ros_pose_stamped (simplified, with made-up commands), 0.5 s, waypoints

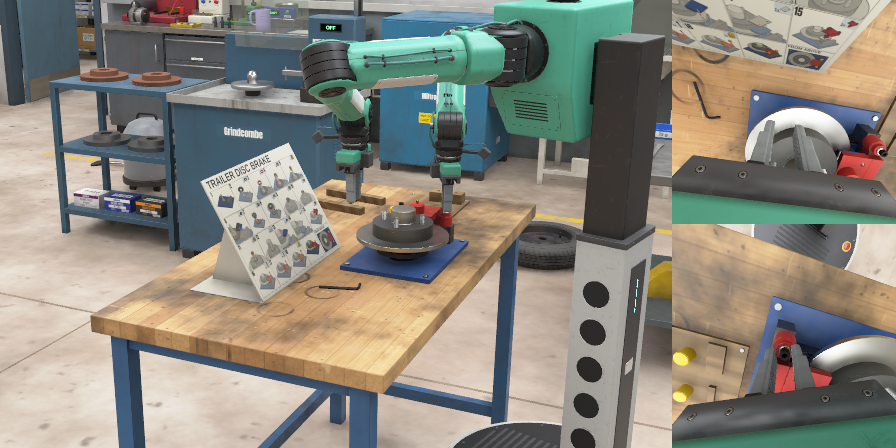R 310 62 108, 0 -1 -100, -66 75 -1, 19. L 430 302 166, 0 0 -100, 24 -97 0, 24. Base. Camera -921 2082 806, 59 -75 -30, -78 -62 0
right_pose: {position: {x: 0.3099, y: 0.0622, z: 0.1078}, orientation: {x: -0.351, y: 0.936, z: -0.004, w: 0.001}}
right_gripper: {position: 0.0194}
left_pose: {position: {x: 0.4299, y: 0.3016, z: 0.1656}, orientation: {x: 0.992, y: 0.123, z: -0.002, w: 0.002}}
left_gripper: {position: 0.0237}
base: {forward: 0.0000, left: 0.0000, turn_left: 0.000}

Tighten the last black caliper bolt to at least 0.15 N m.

right_pose: {position: {x: 0.3099, y: 0.0630, z: 0.1080}, orientation: {x: -0.334, y: 0.942, z: -0.005, w: -0.001}}
right_gripper: {position: 0.0004}
left_pose: {position: {x: 0.4299, y: 0.3015, z: 0.1657}, orientation: {x: 0.992, y: 0.123, z: -0.001, w: 0.002}}
base: {forward: 0.0001, left: 0.0000, turn_left: 0.000}
